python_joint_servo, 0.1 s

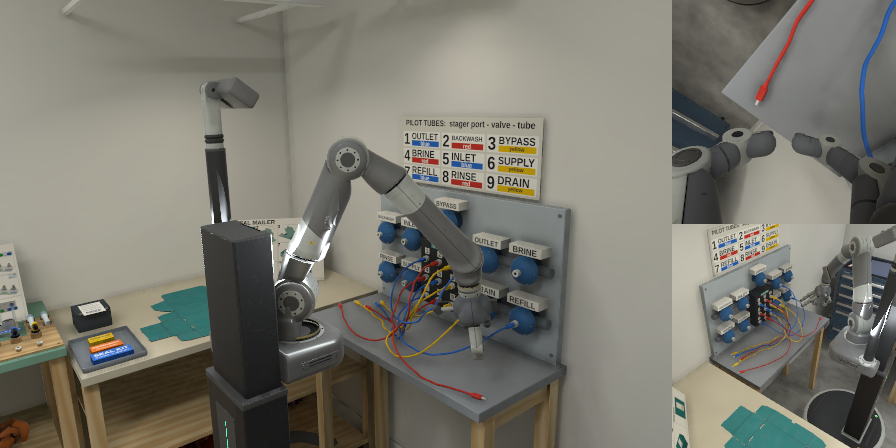R joints 39 17 2 121 -3 38 -95, 458 -286 125, 17 -4 -98, 74 67 10, 15, tips 0 -20 158, 30 125 157, 0 18 160, -30 124 157. Torso joints 720. Base. Camera -611 -1155 810, 56 80 -23, 81 -58 -4
arm.servo_j([0.686, 0.302, 0.026, 2.108, -0.058, 0.667, -1.652])
arm.gripper.move(0.015)
arm.move_thumb(0.000, -0.020, 0.158)
arm.move_index(0.030, 0.125, 0.157)
arm.move_middle(0.000, 0.018, 0.160)
arm.move_ring(-0.030, 0.124, 0.157)
torso.move(0.720)
base.move(0.000, 0.000, 0.000)

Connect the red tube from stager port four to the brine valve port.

arm.servo_j([0.641, 0.289, -0.039, 2.165, -0.076, 0.601, -1.469])
arm.move_thumb(0.000, -0.021, 0.158)
arm.move_middle(0.000, 0.019, 0.160)
